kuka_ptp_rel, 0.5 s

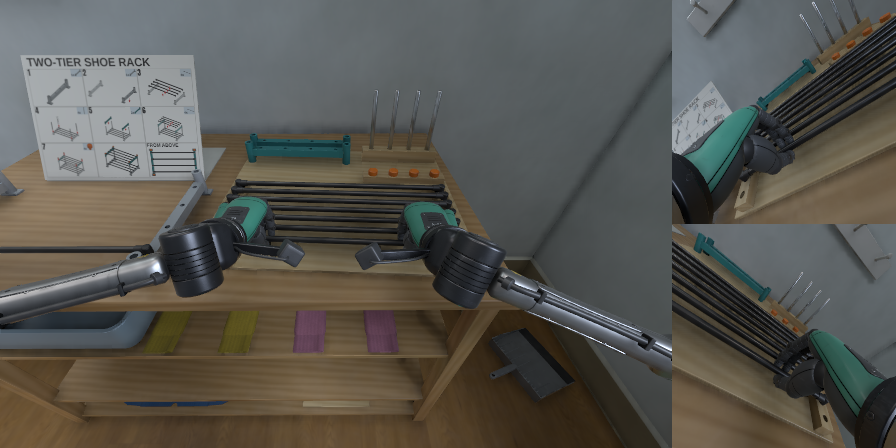R joints 59 49 -59 127 6 -78 70, 565 -130 41, 42 -2 -91, 91 -4 42, 9, tips 15 34 125, 24 57 126, 6 58 126, -10 40 66, -21 39 59. L joints 79 56 -80 125 13 -68 79, 577 133 42, 42 -2 -91, -91 4 -42, 8, tips 15 -34 124, 24 -57 126, 6 -57 126, -10 -40 65, -22 -39 59. Torso joints 155. Base. Head 0 27. Camera 198 0 402, 75 0 -66, 0 -100 0

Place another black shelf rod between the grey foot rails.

R: PTP_REL {A1 2.47, A2 -0.05, A3 0.73, A4 0.93, A5 2.85, A6 -1.95, A7 -1.02}
R: GRIP(0.0)
R: SET_thumb({thumb_x 1.1, thumb_y 10.6, thumb_z -5.3})
R: SET_index({index_x -1.2, index_y -4.8, index_z -2.7})
R: SET_middle({middle_x 0.0, middle_y -5.0, middle_z -2.6})
R: SET_ring({ring_x 0.2, ring_y -0.3, ring_z -4.8})
R: SET_little({little_x 1.2, little_y 1.0, little_z -3.6})
L: PTP_REL {A1 2.78, A2 0.53, A3 0.23, A4 1.20, A5 3.11, A6 -1.20, A7 -0.92}
L: GRIP(0.0)
L: SET_thumb({thumb_x 0.1, thumb_y -6.9, thumb_z -2.7})
L: SET_index({index_x -1.2, index_y 4.3, index_z -1.7})
L: SET_middle({middle_x 0.0, middle_y 3.2, middle_z -1.0})
L: SET_ring({ring_x 0.1, ring_y 0.7, ring_z -4.5})
L: SET_little({little_x -0.2, little_y -0.8, little_z -3.1})
